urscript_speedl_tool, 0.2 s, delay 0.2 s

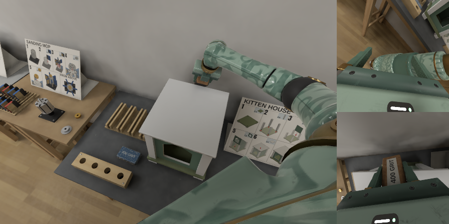R 156 512 605, -5 92 39, 96 15 -22, 51. L -352 731 -169, 23 62 75, 91 -40 5, 110. Base. Head -30 51. Camera 1618, 0 78 63, 100 0 0

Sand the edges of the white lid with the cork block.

speedl(in_tool([0.017, -0.206, 0.039, 0.00, 0.00, 0.00]), a=5) # right
rq_move(159) # right
speedl(in_tool([0.000, 0.000, 0.000, 0.00, 0.00, 0.00]), a=5) # left
rq_move(0) # left
set_base([0.000, 0.000, 0.00])
set_head([0.00, 0.00])
